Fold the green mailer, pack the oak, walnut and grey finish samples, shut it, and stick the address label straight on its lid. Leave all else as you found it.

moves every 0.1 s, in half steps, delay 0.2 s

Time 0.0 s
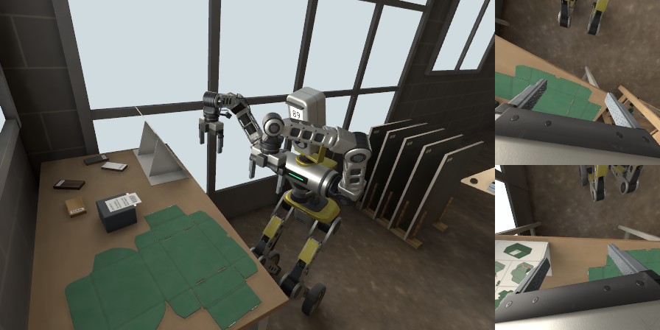C529 R469629520500600500573500432110e495595584 L525622441500600500573500432110e595582444

hold
R500498500 L500498500
R500490500e500490500 L500490500e500490500
R500478500e500478500 L500478500e500478500
R500470500e500468500 L500470500e500468500
R500462500e500462500 L500462500e500462500
R500454500e501458498 L500454500e499458502
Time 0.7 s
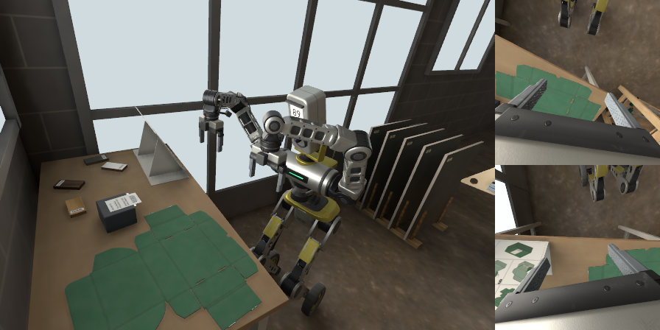C529 R469626520500600500573500432110e495592584 L525619441500600500573500432110e595580444

R500448500e502456497 L500448500e497458501
R500454500e501456498 L500454500e498460499
R500460500e500458500 L500460500e500458500
R500460500e499460502 L500460500e500458500
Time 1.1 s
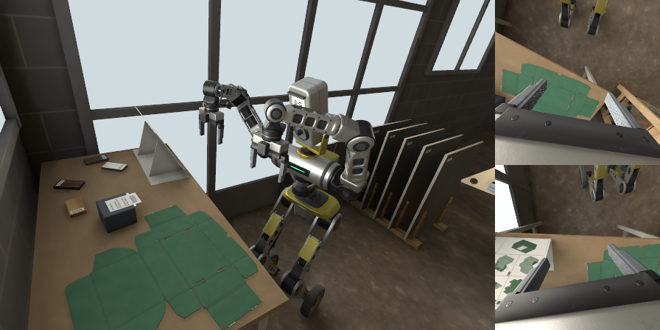C529 R469616520500600500573500432110e496583583 L525610441500600500573500432110e595572445

R500458500e500460500 L500458500e500458500
R500458500e500458500 L500458500e500460500
R500460500e500460500 L500460500e500460500
R500458500e500460500 L500460500e500460500
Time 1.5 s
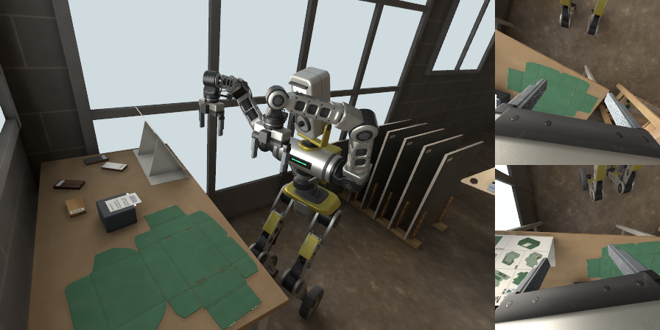C529 R469607520500600500573500432110e496574583 L525600441500600500573500432110e595563445

R500460500e500460500 L500462500e500460500
R500460500e500460500 L500460500e500460500
R500462500e500460500 L500460500e500460500
R500460500e500460500 L500460500e500460500
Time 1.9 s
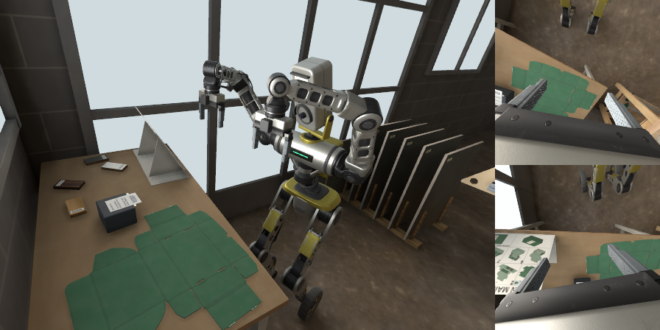C529 R469598520500600500573500432110e496565583 L525592441500600500573500432110e595554445

R500460500e500460500 L500460500e500460500
R500460500e500460500 L500460500e500460500
R500462500e500460500 L500462500e500460500
R500462500e500460500 L500462500e500460500
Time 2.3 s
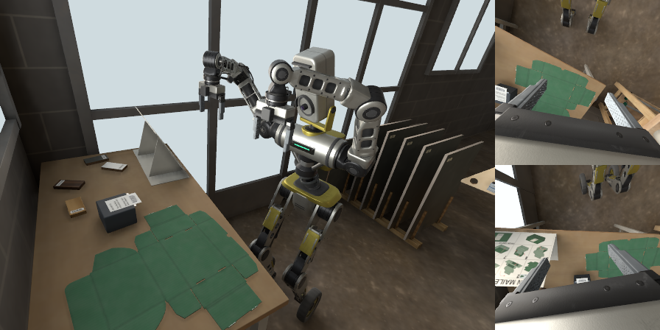C529 R469589520500600500573500432110e496556583 L525583441500600500573500432110e595545445

R500460500e500460500 L500460500e500460500
R500460500e500460500 L500460500e500460500
R500462500e500460500 L500462500e500460500
R500466500e499462502 L500466500e501460498
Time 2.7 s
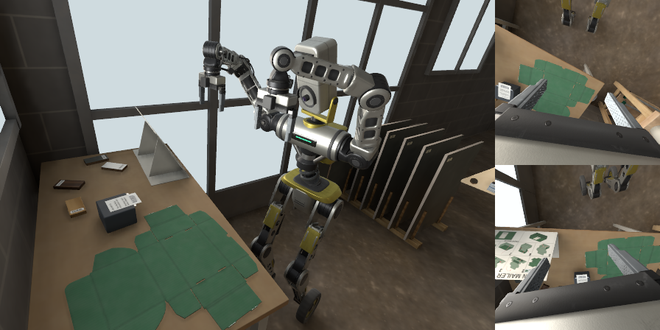C529 R469581520500600500573500432110e496548583 L525574441500600500573500432110e595536445

R500472500e497464505 L500472500e502460497
R500482500e498476503 L500482500e501472498
hold
hold
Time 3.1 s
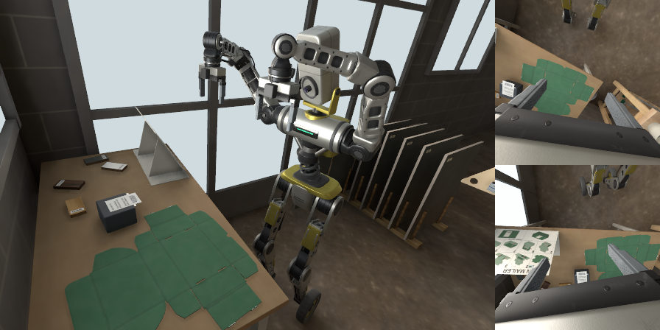C529 R469573520500600500573500432110e496539584 L525567441500600500573500432110e595528444

hold
hold
hold
B501500500
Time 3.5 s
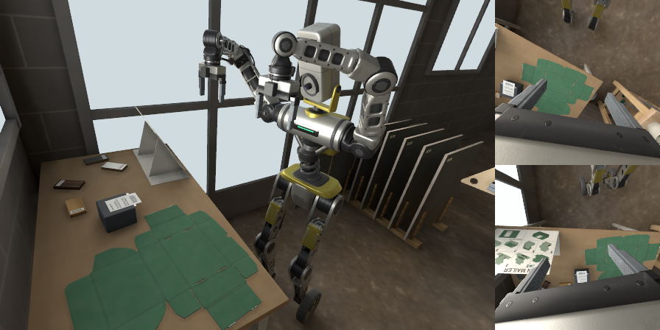C529 R469573520500600500573500432110e495538584 L525566441500600500573500432110e595526444

B508500497
B521500492
B536500486
B549499482
B556499480
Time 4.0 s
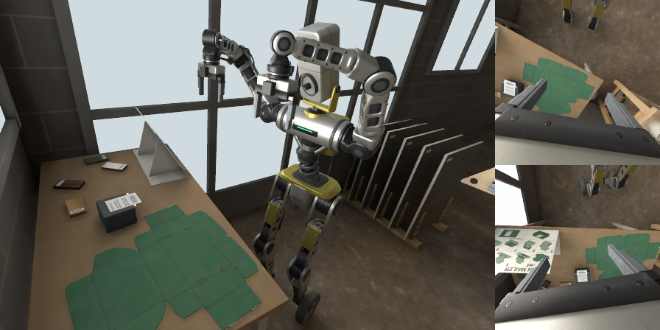C529 R467572519500600500572500431110e493538582 L522565440500600500572500431110e592526441

B558499479
L499498502 B556499479
B549499481
B538499486
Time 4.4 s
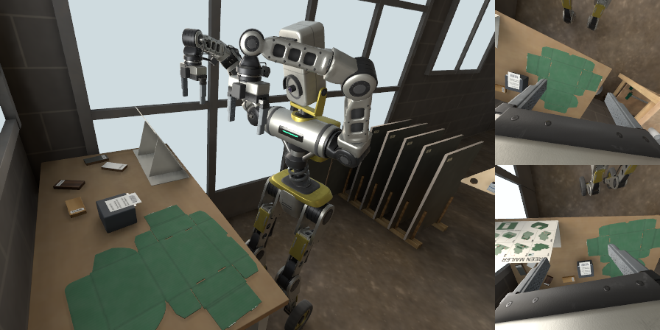C529 R450573509500600500568500427110e481538571 L500566426500600500568500427110e571526425

L504500502 B525500491
L505498503
hold
hold
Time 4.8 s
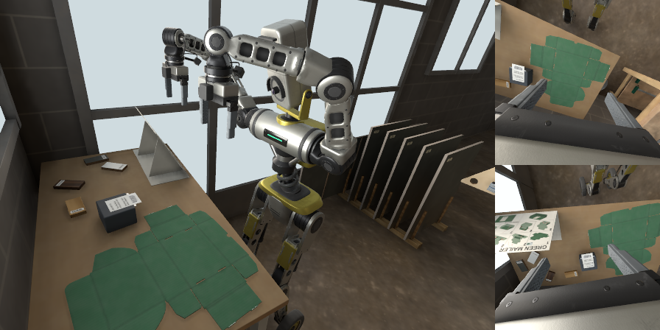C529 R437573502500600500565500424110e471538563 L483566418500600500565500424110e554526413

hold
hold
hold
hold
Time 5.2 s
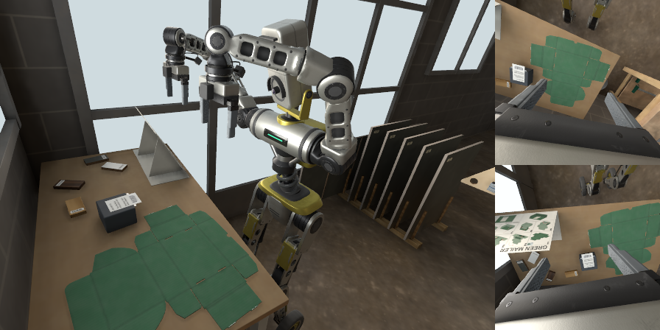C529 R438572503500600500565500424110e471538563 L484566418500600500565500424110e554526413

hold
hold
E501502
E509519
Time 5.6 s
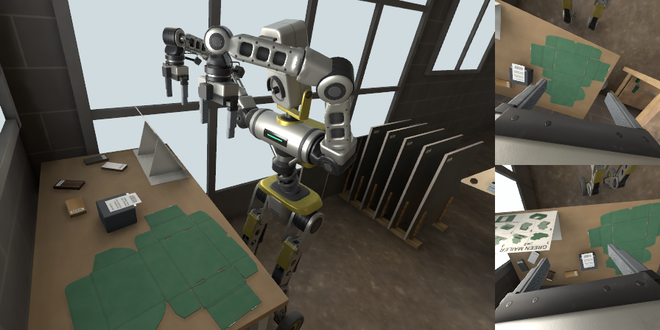C529 R438572502500600500565500424110e471538563 L484566418500600500565500424110e554526413

E523548
E538579
E548598
E548597
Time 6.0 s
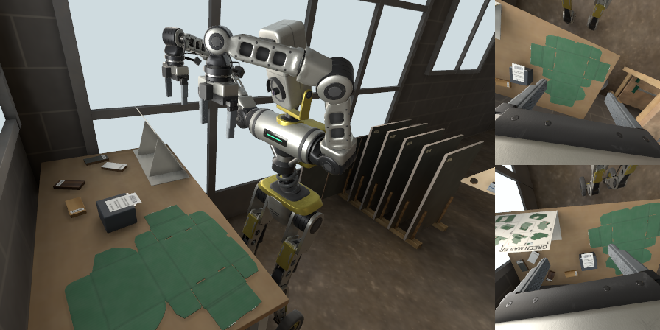C529 R438572502500600500565500424110e471538563 L484566418500600500565500424110e554526413

E537575
hold
hold
hold
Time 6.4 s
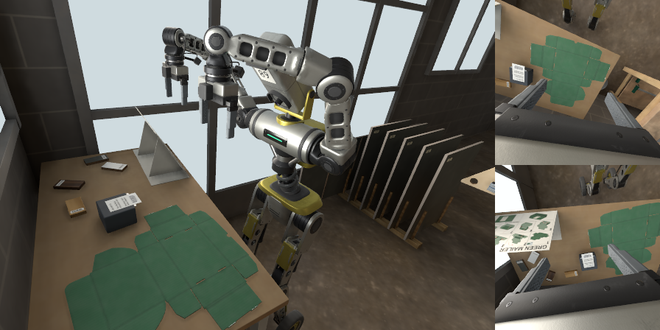C529 R438572502500600500565500424110e471538563 L484566418500600500565500424110e554526413

hold
hold
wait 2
R502516501495536493460 L475530471528482510460e500532438
R505532504489572485460 L446560443557462522460
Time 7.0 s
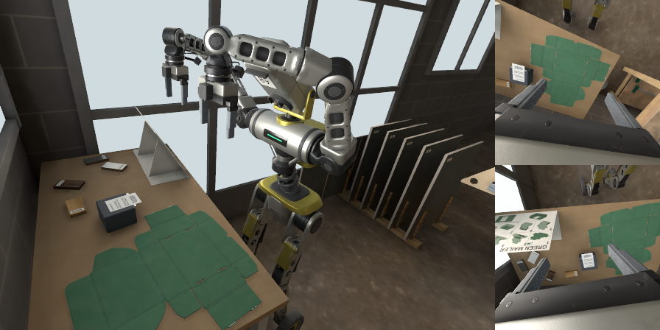C529 R438572502500600500565500424110e471538563 L484566418500600500565500424110e554526413

R504542498484590479460 L427584422572448529460
R504544495481598476460e513520534 L419592425574440533460
R505544494477600471460e516524537 L414594434573432534460
R505542488474598465466e515530541 L412592437570426532470
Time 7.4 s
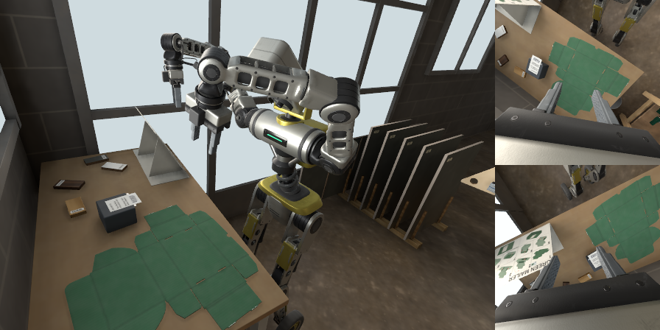C529 R438578503508599491526489404065e472541567 L474577407483593531578532447055e555537395

R501538480471596460500e517534542 L414584441564422530500
R499534473466592456500e521534541 L420576446561416527500
R497528466463588451500e521532538 L431564451556412523500
R493522461461584447500e520530532 L443552453556410518500
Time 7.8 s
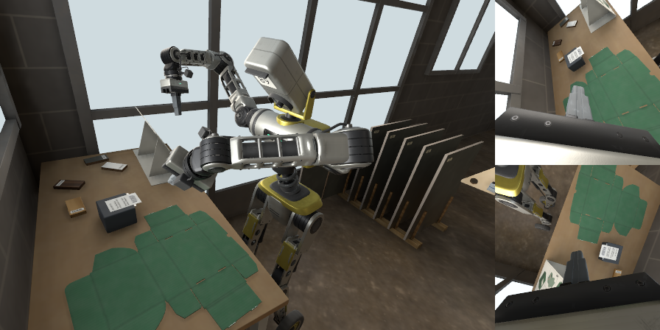C529 R439588500516592463451475417000e476547576 L456596394440561551577562516000e560557377

R486516457459580443500e517526527 L457542454557410513500
R481512453456576440500e515526523 L475536456558410509500
R477506452454572436500e506528518 L492530457559412504500e491524495
R471500453451568434500e497532516 L508528460563416503500
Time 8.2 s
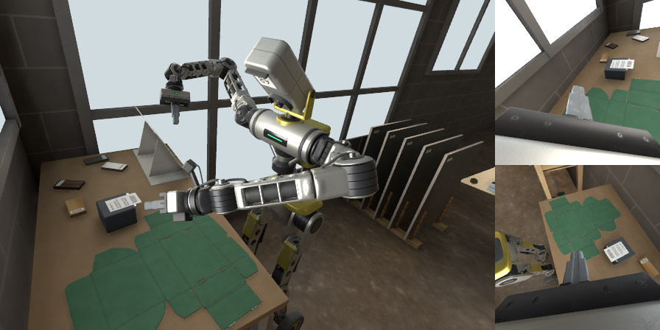C529 R438593491514569429405489471000e480553583 L443608383408534519535549580000e563569371

R465500455451564431500 L520528460566418502500
R460502457453562428500 L529528462566418505500
R458508457456560425500 L535528464567420506500
R455516460457556423500 L541528466566422508500
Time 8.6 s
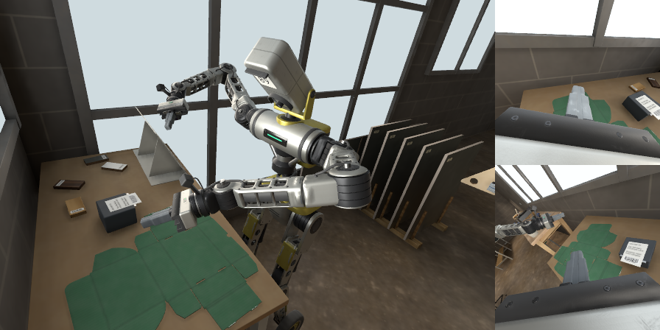C529 R432593481498536407409538516000e479561587 L444615374409533475475505597000e561574370

R458526463465550427500 L541528472561428511500
R464534468472544430500 L538526477555436512500e483510504
R468548466478546430500 L538526479554436513500e487512503
R470566457483550421500 L542528480558428514500e487516503
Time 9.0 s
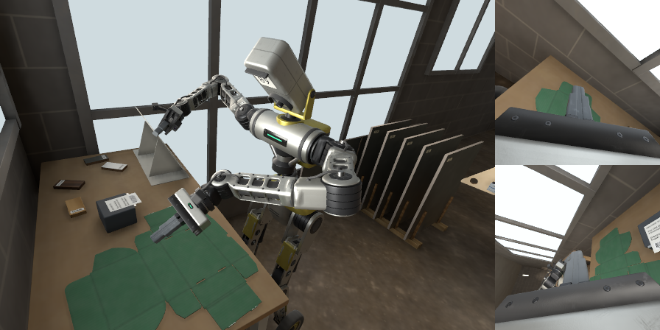C529 R423597472472515405456586527000e471576588 L453621368430548447429461559000e557580370

R471586453489554413500 L545536480561420517500
R480606455500558412500 L545538483562418520500
R489614460512562414500 L543538489560416519500
R495612465521566416500 L540536492557414519500
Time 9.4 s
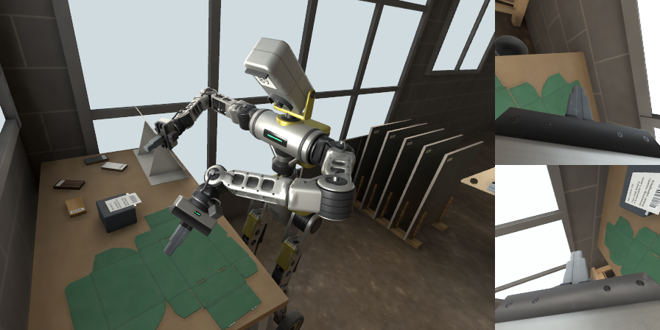C529 R417611463451527417521596519000e457591579 L462627363454566441421440494000e554583371

R494600469525570422500 L538538495554412516500
R497580472529574428500 L538538498553410515500e496522499
R500560472528578432500 L537536499551410514500e497520500
R504542470521582437500e476506363 L534536500549408510500e500524497
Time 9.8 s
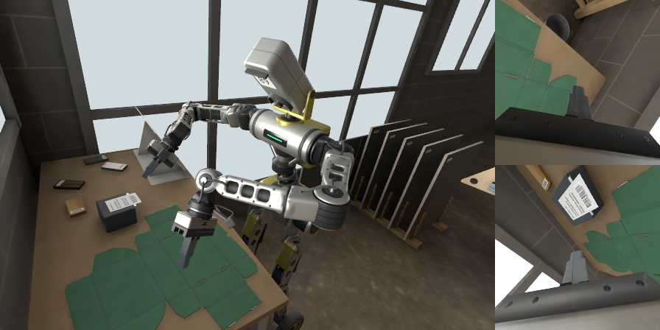C529 R415634455448569450579561503000e441602554 L471636362479585452456448427000e553590371

R507532467517586439500e488500376 L530536501548408508500e500526500
R508524462511588439500e499502388 L527534505546406504500e502526501
R506536461507578448500 L520548501538418501500
R497570466504556464500 L502576494527444499500
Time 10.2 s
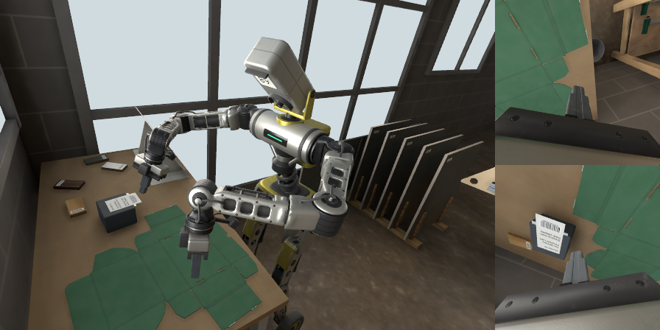C529 R416645448472596490588521457000e435605525 L478644362495598479521480404000e553595371

R488596474502532478500 L490596490516468500500
R481598482501514493500 L485596487
R485574490 L488570490
R493536496 L494532495
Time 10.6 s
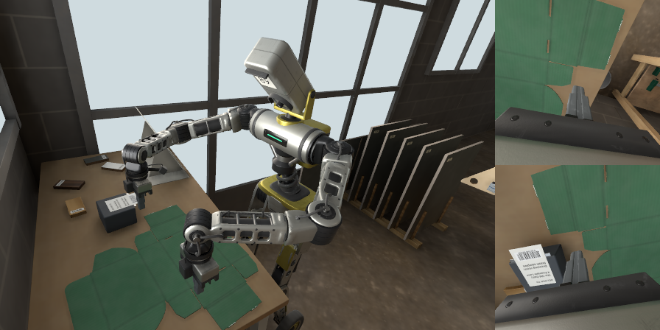C529 R416658440500600500564500423000e438610509 L480659361500600500562500422000e551603373

L498508499
hold
R497500500
hold
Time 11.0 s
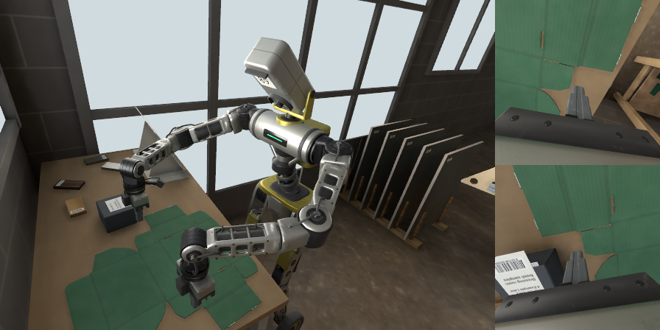C529 R414668439500600500563500422000e440614506 L478668360500600500563500422000e549607375

hold
R500524500 L500524500
R500550500 L500548500
R500560500 L500560500
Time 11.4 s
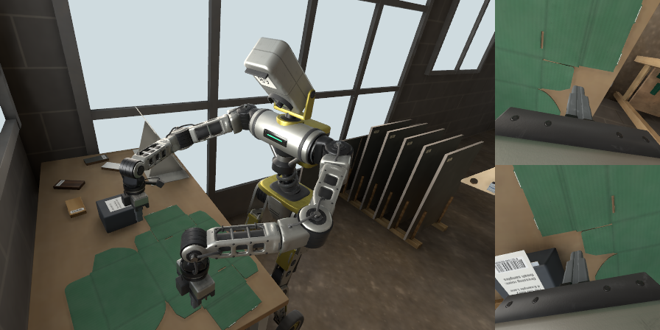C529 R414668439500600500563500422000e440614506 L478668360500600500563500422000e549607375

R501552498 L498554499
R500542500 L500542500e491512508
R500532500 L500530500
R500516500
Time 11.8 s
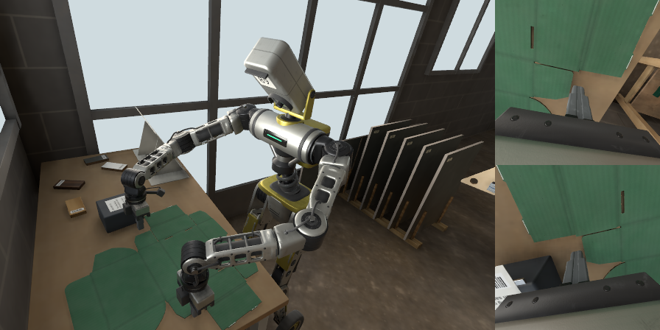C529 R414679439500600500563500422000e442618505 L478679360500600500563500422000e547613377

L502510501
hold
hold
R505506494 L498506506
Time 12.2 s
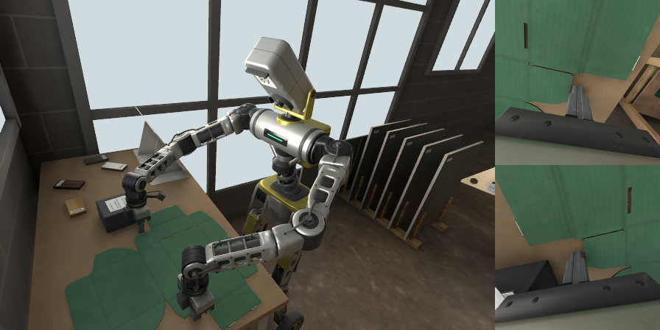C529 R414682439499600500563500422000e443620504 L478682360499600500563500422000e547613378

R509502489 L494504511
R511502486 L491502514
R508500491498500499500
R505494494 L495494506
R505486494 L495486506
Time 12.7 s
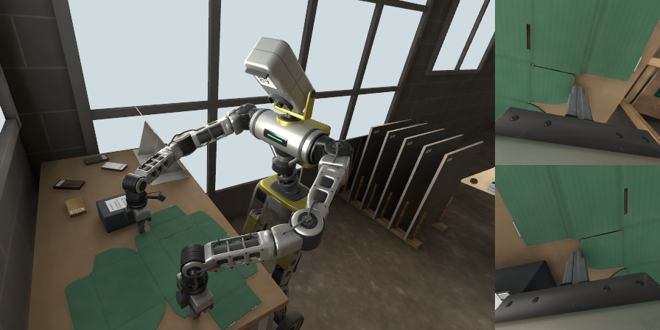C529 R415682438499600501563501422000e443620504 L478682361500600500563500422000e546613378

R506472492 L492474509502500501500
R509464489e493480499 L491466514
R511462486 L487462515
R513468485 L487466515
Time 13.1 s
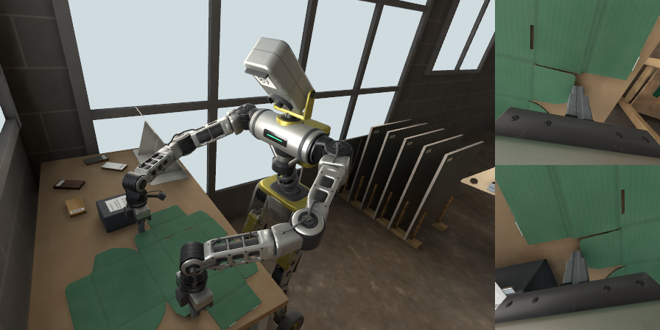C529 R415680438499600501562501422000e442619504 L477680361501600499563499422000e546612377

R503490497 L496490505
R491518511 L508518491
R490538512 L510538488
R495540506 L506542492
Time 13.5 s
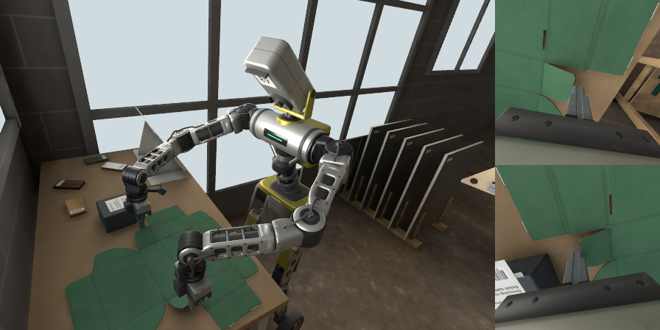C529 R416674436499600500563501422000e441616504 L476674362500600499563499422000e546610377

R503528497 L499530504
R506512492 L494510508
R506494492 L492488509
R508484491 L489474514
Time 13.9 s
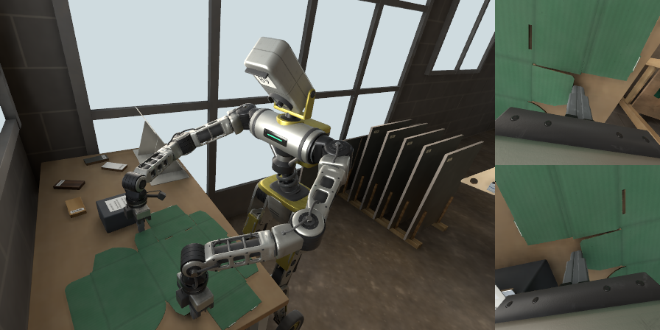C529 R415682438500600500563500422000e442619504 L478682361500600500563500422000e546613378

R506480489 L483462520
R507480488 L478458526
R510482488 L472460534
R511484486 L467464543
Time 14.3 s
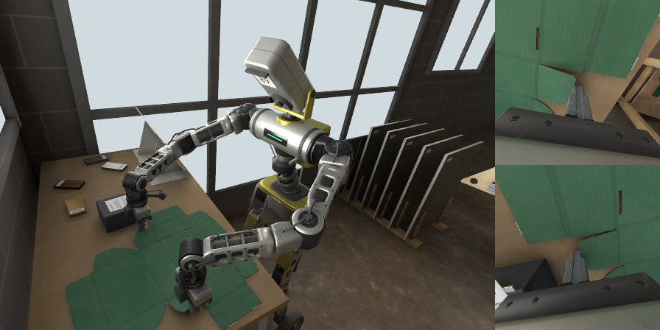C529 R415679437499600501563501422000e442618504 L477677362501600499563499422000e546611377

R513486485 L462474549e473484511
R511488483 L461488551
R506486489 L463488545505500504500
R508482491 L463490547509500508500
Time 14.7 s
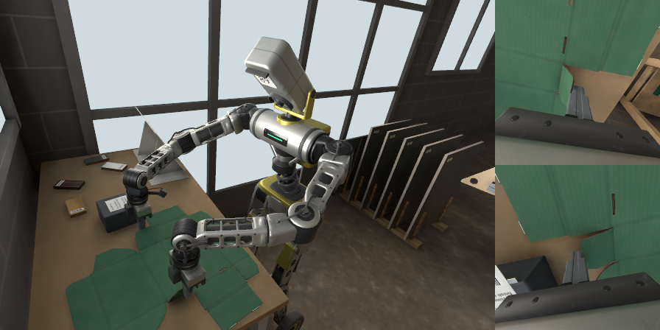C529 R417676435500600500563500422000e442617503 L471669370500600500563500422000e542608379

R509484489 L461510551511500509500
R510486488 L461532551511500509500
R514484483 L468550541509500508500
R518480478 L481558526
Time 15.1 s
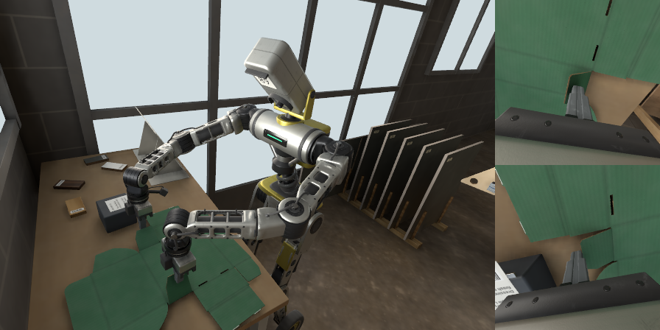C529 R419673433500600500563500422000e442616501 L462669379496600505563506422000e536609383

R523480469 L491550511503500503500
R528484463 L497536503
R533490457495500496500e510492472 L500524500
R535502454491500492500e509498476
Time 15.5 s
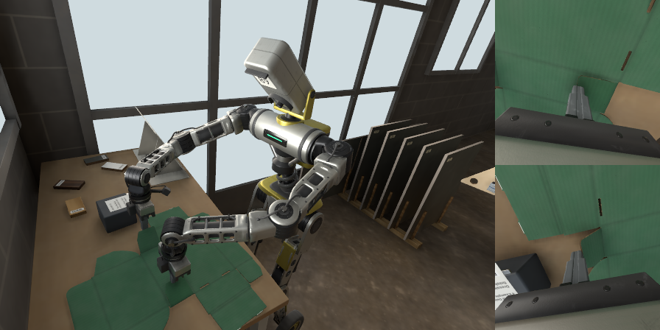C529 R422669429500600500563500422000e443615498 L457679386493599510562512423000e533614388

R534518450489500491500
R537536450489500491500
R530552457492500494500
R517562473495500496500
